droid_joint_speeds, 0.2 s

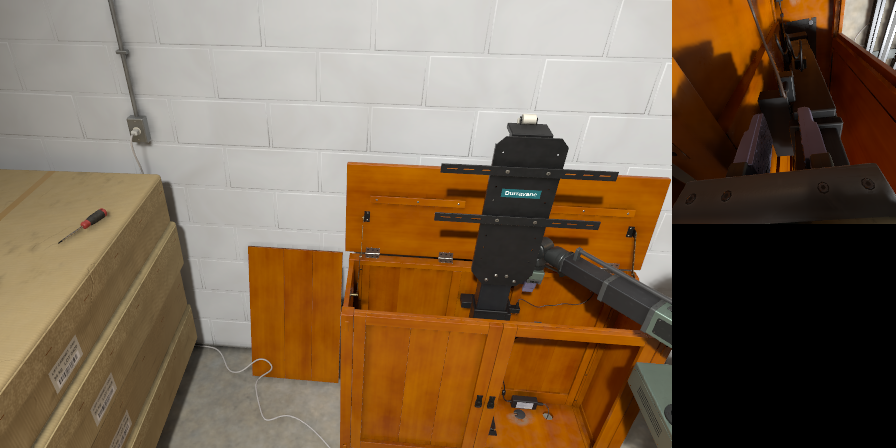R joints -40 132 132 2 -85 -52, 565 444 833, 5 8 -100, -100 -3 -5, 30. Torso joints 546. Base. Camera -989 1006 2097, 83 9 -55, 11 -99 0

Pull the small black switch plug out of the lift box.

[-0.04, 0.024, 0.024, 0.00, 0.00, 0.04, 0.68, 0.005, 0.000, 0.000, 0.00]
